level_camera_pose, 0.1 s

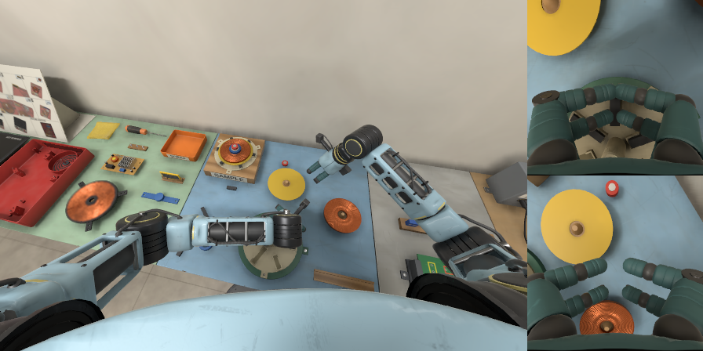R 190 556 381, -22 94 26, 76 0 65, 15, tips 19 -15 109, 19 16 109, -19 16 109, -19 -16 109. L 78 632 223, 11 91 41, 75 20 -64, 0, tips 19 6 107, 19 -6 106, -19 -10 110, -19 10 110. Base. Head -4 57. Camera 672, 0 84 54, 100 0 0
R548639345478594526576500565015t500500500i500500500m500500500r500500500 L519658306511591541575520436000t500500500i500500500m500500500r500500500 B500500500 E500500

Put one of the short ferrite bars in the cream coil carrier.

Ri500499500r500501500 L519660305512590541574519436000t500502502i500497502m500503498r500497498 E501500
